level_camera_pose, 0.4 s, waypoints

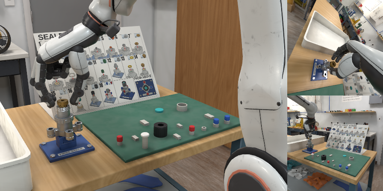R -205 261 747, -7 99 13, -99 -6 -13, 34, tips 21 39 177, 34 94 178, 8 94 178, -14 57 94, -30 55 85. Base. Camera 406, 0 32 95, 100 0 0
R449565437493599513401494487034t500500500i500500500m500500500r500500500l500500500 B500500500

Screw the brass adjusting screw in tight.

R449565437488599505428495430024t500505500i500495500m501495500l500500499 B500501500
